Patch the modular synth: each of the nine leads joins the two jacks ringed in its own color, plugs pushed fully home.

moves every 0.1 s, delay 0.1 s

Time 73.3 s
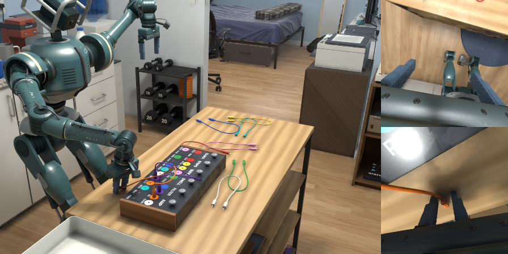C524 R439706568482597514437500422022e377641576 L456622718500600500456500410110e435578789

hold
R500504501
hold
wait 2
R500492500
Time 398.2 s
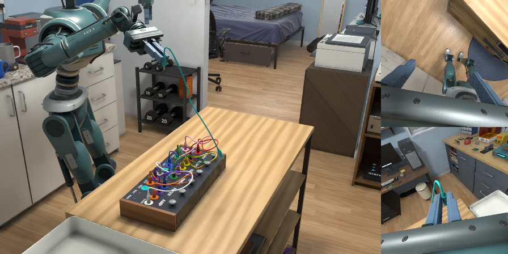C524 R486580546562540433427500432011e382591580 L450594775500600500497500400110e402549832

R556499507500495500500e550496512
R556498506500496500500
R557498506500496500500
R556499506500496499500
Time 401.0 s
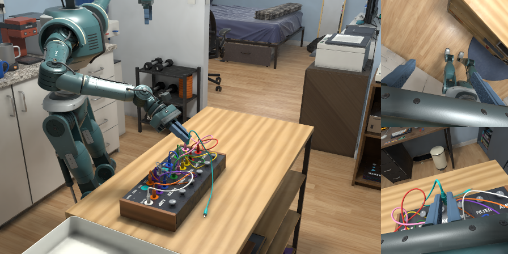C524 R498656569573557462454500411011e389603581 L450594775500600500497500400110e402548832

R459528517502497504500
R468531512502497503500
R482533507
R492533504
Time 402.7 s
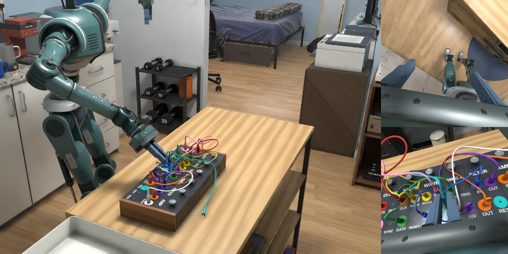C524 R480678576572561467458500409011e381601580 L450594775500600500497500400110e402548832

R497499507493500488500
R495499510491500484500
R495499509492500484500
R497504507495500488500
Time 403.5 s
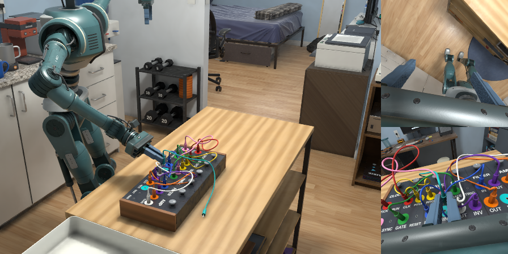C524 R478681580584537460458498409011e382609582 L450594775500600500497500400110e402548832

R502505504e505503501
R503502504
R503501504
hold
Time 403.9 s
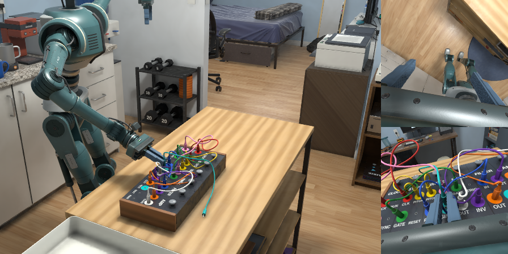C524 R479683582584537460458498409011e384611582 L450594775500600500497500400110e402548832

hold
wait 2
R500501501
R500503501501499500500
R500505500
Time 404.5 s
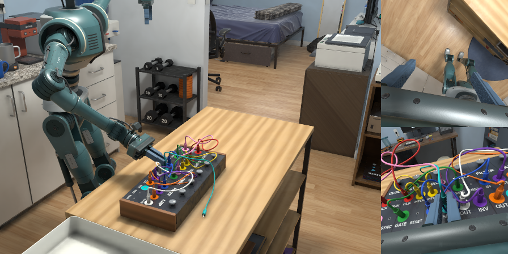C524 R479684582584537460458498409011e384611582 L450594775500600500497500400110e402548832

R500507500
R500508500500500501500
R500508500
R500508500501500502500
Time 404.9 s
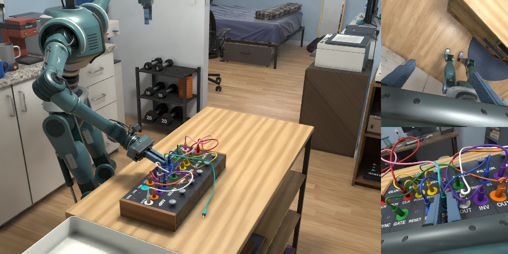C524 R479685582584537461459499409011e384612583 L450594775500600500497500400110e402548832

R500510500
R500512500
R500514500501500503500
R499516500502500504500
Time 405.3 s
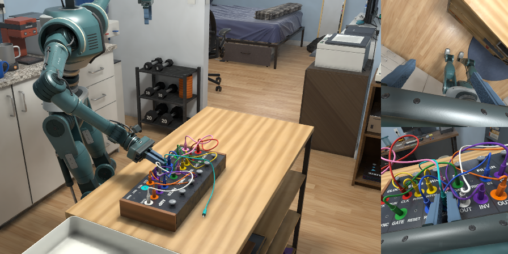C524 R479686582585536461458499409011e385613583 L450594775500600500497500400110e402548832

R500516500
R499517500502500504500
R499519500
R499522500503499505500
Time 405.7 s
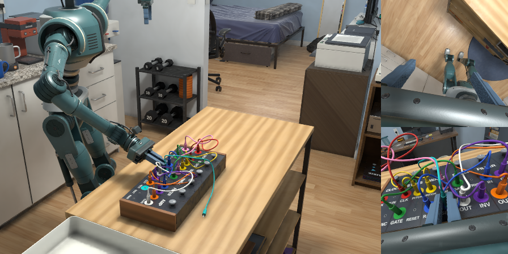C524 R479687582584537460458498409011e385614583 L449594775500600500497500400110e402548832

R501502498500500500500
hold
hold
hold
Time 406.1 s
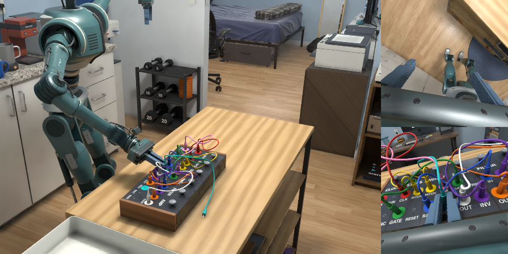C524 R480688582585536461458499409011e385614583 L450594775500600500497500400110e402549832

hold
hold
R501501499500500501500
R500501499500500502511
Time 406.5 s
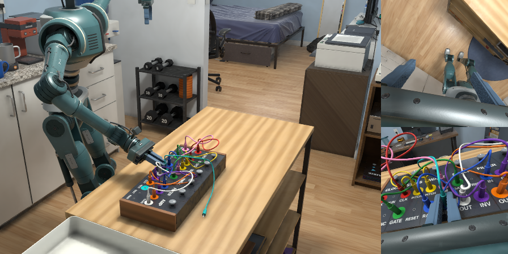C524 R480688582584536461458499409011e385615583 L450593775500600500497500400110e402548832

hold
hold
hold
R499499501
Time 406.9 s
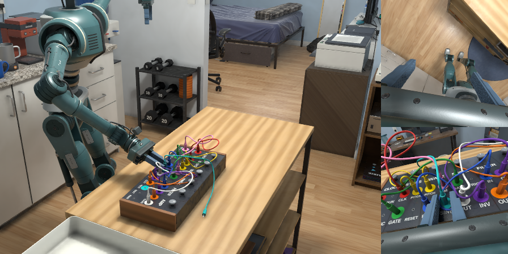C524 R480688582584538461458498409022e385614583 L450594775500600500497500400110e402548832

R493491504
R485481507
R480474509
R479472509
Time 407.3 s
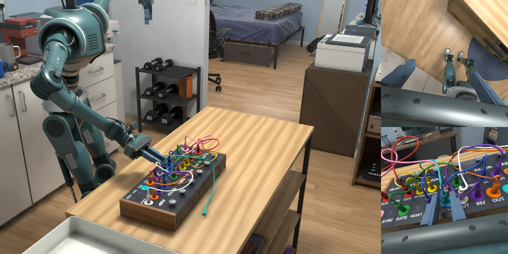C524 R475683584584538461458498409022e383610582 L450594775500600500497500400110e402548832

R481476508
R486482506
R493490504
hold
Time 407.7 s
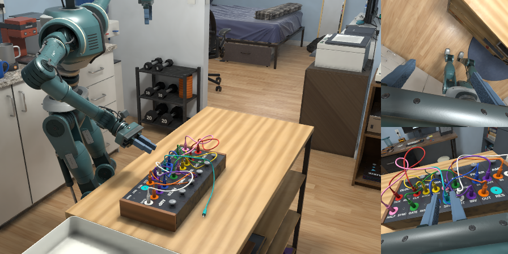C524 R468673587584538461458498409022e378600580 L450594775500600500497500400110e402548832

hold
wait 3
R500501500
hold
hold
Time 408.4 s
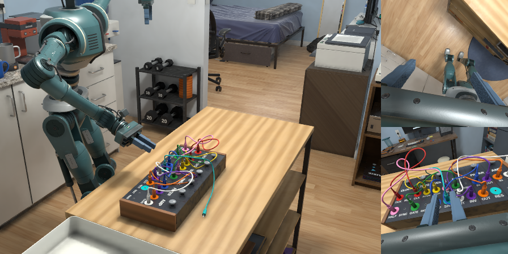C524 R468673587584538461458498409022e378600580 L450594775500600500497500400110e402548832

R499500500
hold
R500497500500500500506
R500483500
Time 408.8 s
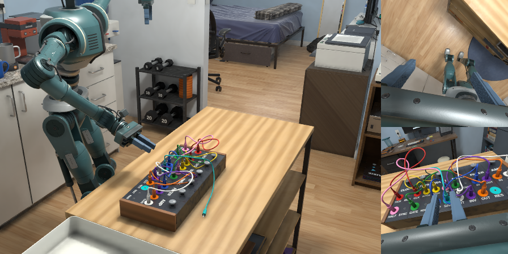C524 R468673587584538461458498409022e378600580 L450594775500600500497500400110e402548832

R500466500
R500452500
R500446500
R500444500
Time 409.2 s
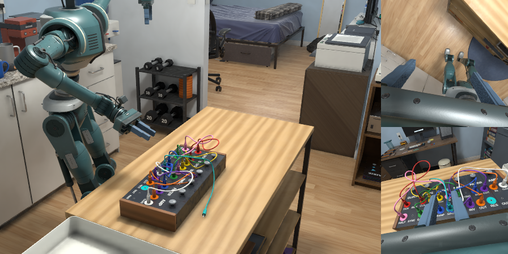C524 R468658587584538460458498409028e374591580 L450594775500600500497500400110e402548832

R500446500
R500455500
R500468500
R500484500
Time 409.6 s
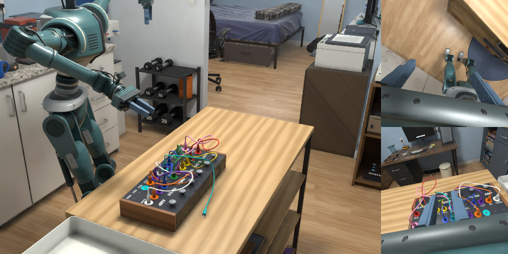C524 R468637588584538461458498409028e366576582 L450594775500600500497500400110e402548832

hold
R501500500
hold
R500500500
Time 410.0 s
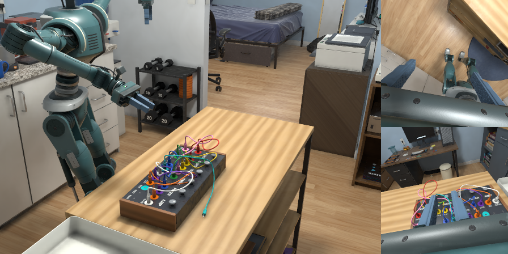C524 R468634588584538461458498409028e365573583 L450594775500600500497500400110e402548832

B502496505
B505490513
B509483523
B512476531
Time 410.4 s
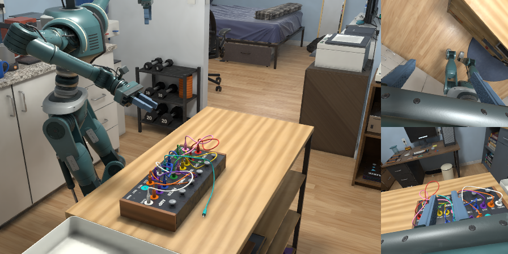C524 R472634588585537462460498408028e368573581 L450594775500600500500500400110e401548831

B515471538
B516468543
B517467545
B517468544
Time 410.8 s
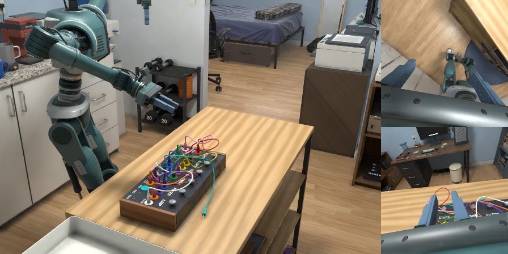C524 R493634588589537473471498404028e388573570 L448594771500600500511500401110e394548822

B516470541
B515472537
B512477531
B509483523
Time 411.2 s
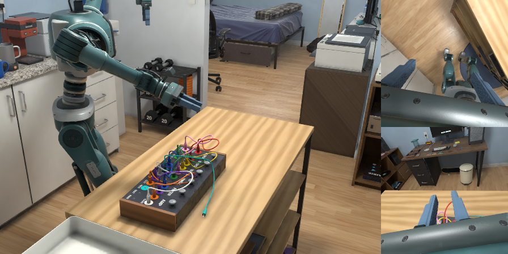C524 R513634591591538483483498402028e412573561 L448594768500600500523500403110e387548812

B505490513
hold
hold
hold
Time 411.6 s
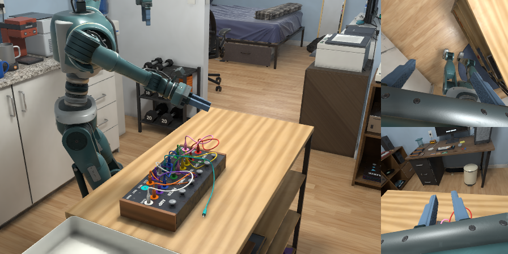C524 R519634593592538486486498401028e421573558 L448594767500600500526500403110e385548807

hold
hold
hold
hold
hold
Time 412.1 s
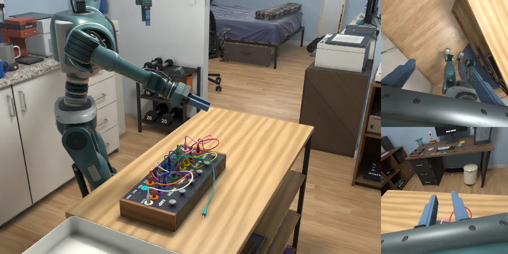C524 R519634593592537486486498401028e421573558 L448594767500600500526500403110e385548808

R501500499499500500500
R502501496497500501500
R503501493495501501500
R505501490493501501500
R506502487491501502500e502506499
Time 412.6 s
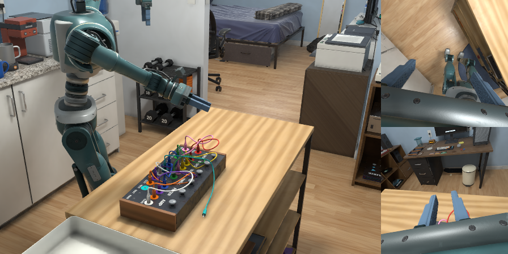C524 R519634591591538484486494401028e421573558 L448594767500600500526500403110e385548808

R507503485489501503500e503507499
R508503482488502504500e504507499
R509504479486502505500e504507499
R510504477484502506500e505509499
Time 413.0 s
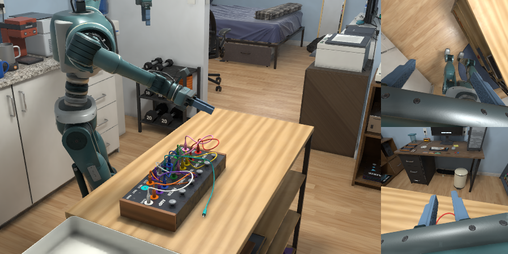C524 R522635585589538477484478404028e423576558 L448594767500600500526500403110e385548808

R509506475483502508500e507509500
R509506473482503510500e508509500
R508507472481502511500e508511500
R507508471481502513500e508512500
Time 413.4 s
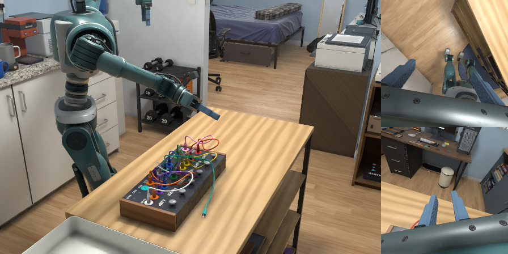C524 R527638574584541464485454413028e425579558 L448594767500600500526500403110e385548808

R506509470481502515500e508513500
R504511471482501517500e507513500
R503512471482500519500
R501513472483499521500
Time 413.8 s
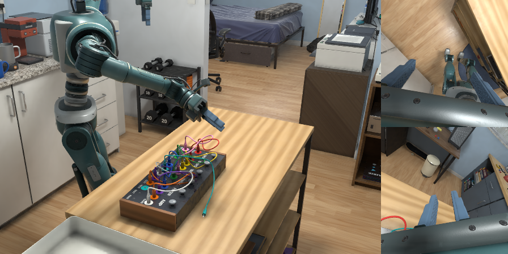C524 R529641562574546450496430429028e428584558 L448594767500600500526500403110e385548808

R500514473485499522500
R498516475487498524500
R496518477488496525500
R494518479490495525500
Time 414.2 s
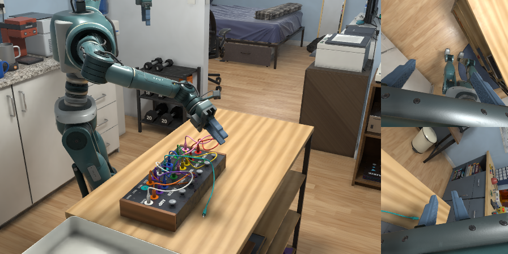C524 R529648550558555440522418447028e432590558 L448594767500600500526500403110e385548808

R493519482492494526500
R493519485495493526500
R492520487497492526500
R491520490498491525500
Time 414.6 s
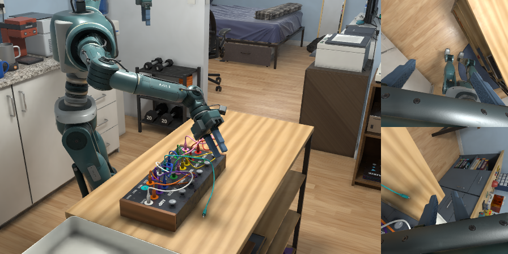C524 R527656542541566437555427459028e435595559 L448594767500600500526500403110e385548808

R491520493500490524500
R491519495502489523500
R491518497504489521500
R490518500505489519500
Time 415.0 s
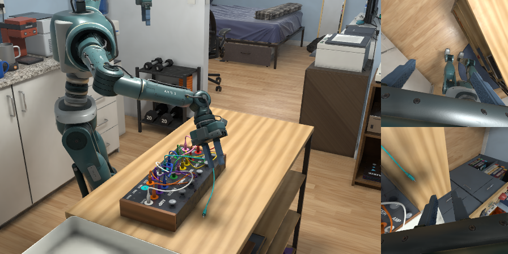C524 R523664538523578441582452469028e439601561 L448594767500600500526500403110e385548808

R491516501505488517500
R492515502506488516500
R493514503506490514500
R494513504506491512500e504511504
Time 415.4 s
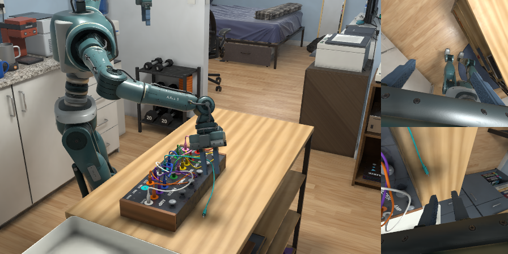C524 R519671538510586450596478482028e441604562 L448594767500600500526500403110e385548808

R494510504506491510500e503510503
R495509503505492508500
R496507503504494506500
R497506503504495505500
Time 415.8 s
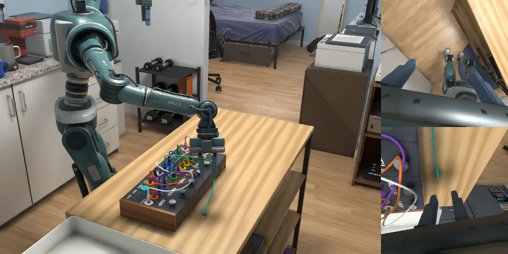C524 R516676540502591459600494493028e442607564 L448593767500600500526500403110e385548808

R498504502503496503500
R499502501501498502500
hold
R500500500500500500500
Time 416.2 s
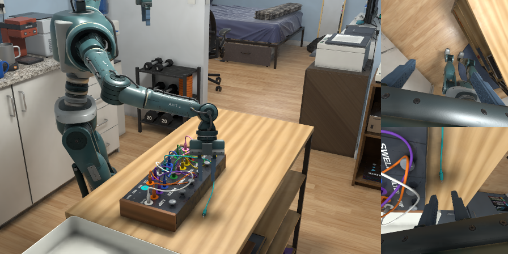C524 R515678541500593462600500498028e443608564 L448594767500600500526500403110e385548808

hold
hold
R500513499500502503500
R500527498500504506500
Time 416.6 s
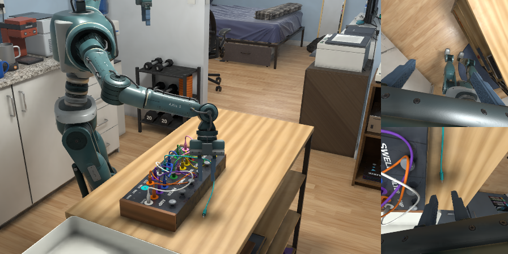C524 R515678541499593463600500499028e443608564 L448594767500600500526500403110e385548808

R500537497501505507500
R500539495500505507500
R499537494500504506500
R500532493500502503500
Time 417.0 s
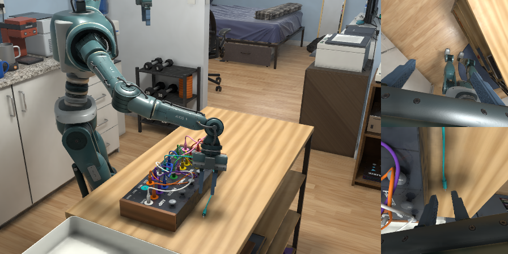C524 R515692539488592464599510492028e451619572 L448594767500600500526500403110e385548808

R499525493500501501500
R499519494
R500514496
R501509498
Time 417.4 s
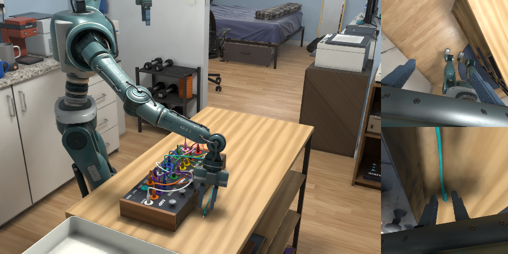C524 R514703536484592464599513490028e458625581 L448594767500600500526500403110e385548808

R500505499
hold
hold
R500504499500500501473
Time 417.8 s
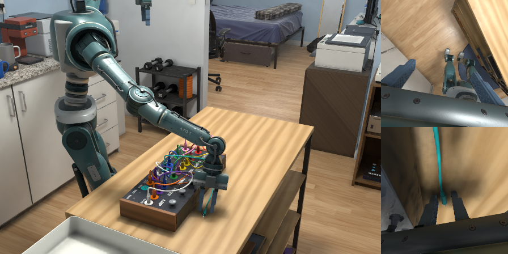C524 R515705536485592464599512490027e460626583 L447594767500600500526500403110e385548808

hold
hold
hold
hold
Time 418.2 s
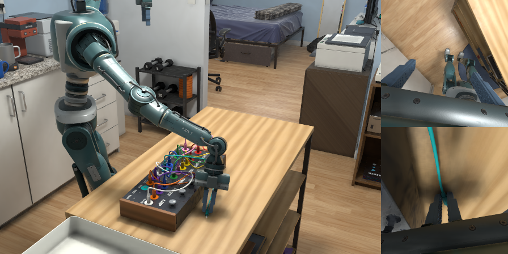C524 R516705536485592464599512490011e461626584 L448594767500600500526500403110e385548808

hold
hold
hold
R499491500
R499478501501501500500
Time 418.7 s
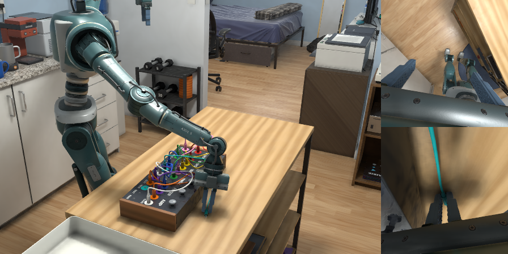C524 R515705536485592464599512490011e460626584 L448594767500600500526500403110e385548808

R500466504502505499500
R498459510505509499500
R497455517509515498500
R495452523512521496500
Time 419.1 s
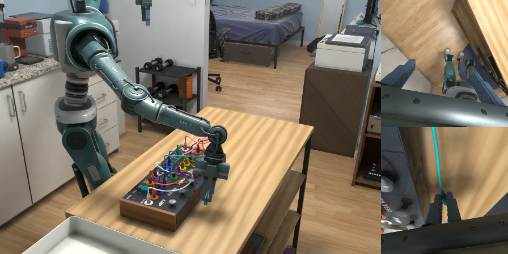C524 R515693538483593468598512484011e455620576 L448593767500600500526500403110e385548808

R494452528513525494500
R494455530514527493500
R495460531514529491500e478476480
R497467531514529490500
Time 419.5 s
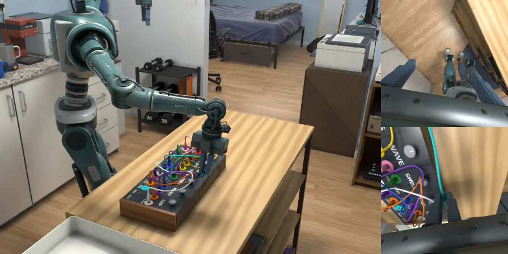C524 R513673549485598491588509454011e448612568 L448594767500600500526500403110e385548808

R497469530513529488500
R498471529512528487500
R496474527510528486500
R493478523509529486500e470426497
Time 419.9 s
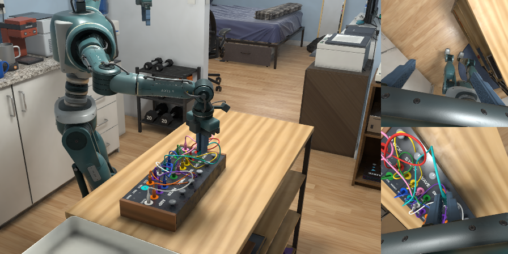C524 R512659561503599511564506423011e436596560 L448593767500600500526500403110e385548807

R485487512507529485500e466436503
R476495501506529484500e463445507
R468504491504529483500
R464508485502529483500
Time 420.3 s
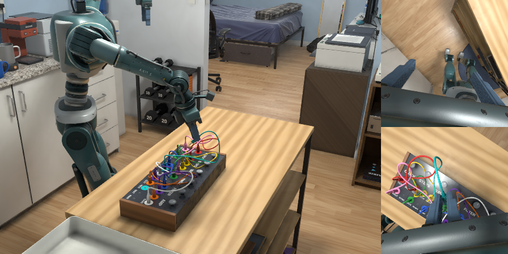C524 R506653567530594514529505404011e422568560 L448594767500600500526500403110e385548808

R464510483500527485500
R465510484499525486500
R465510484498524485500e535464528
R463509482496526484500e540481521
